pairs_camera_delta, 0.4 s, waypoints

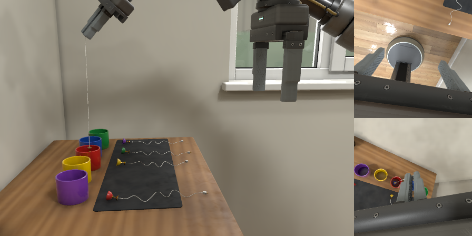R -217 -211 754, -67 72 17, -51 -62 60, 6. L 153 -48 494, 0 98 21, -9 -21 97, 110. Camera 312, 0 -98 -22

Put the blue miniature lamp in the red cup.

R: position x=+0 y=+45 z=+13 rotation rx=+0.0 ry=+0.0 rz=-0.4 grip=+1 | L: position x=+0 y=+1 z=-1
